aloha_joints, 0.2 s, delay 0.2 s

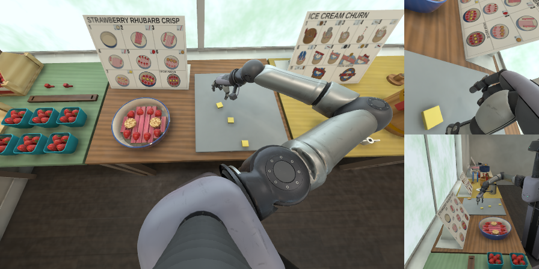R joints 89 92 82 119 -99 -44 7, 443 -283 81, 1 1 -100, 93 38 1, 40, tips 12 3 105, 13 74 106, 5 37 62, -8 34 55. Torso joints 713. Base. Head -26 67. Camera 102 -28 581, 35 -17 -92, -44 -90 0
[1.550, 1.613, 1.426, 2.085, -1.726, -0.770, 0.128, 0.49, 0.012, 0.003, 0.105, 0.013, 0.074, 0.106, 0.005, 0.037, 0.062, -0.008, 0.034, 0.055, 0.713, 0.000, 0.000, 0.000, -0.454, 1.169]

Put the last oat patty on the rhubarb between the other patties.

[1.584, 1.700, 1.409, 1.803, -1.462, -0.791, -0.234, 0.49, 0.012, 0.004, 0.105, 0.013, 0.074, 0.106, 0.005, 0.037, 0.062, -0.008, 0.034, 0.055, 0.713, 0.000, 0.000, 0.000, -0.454, 1.167]
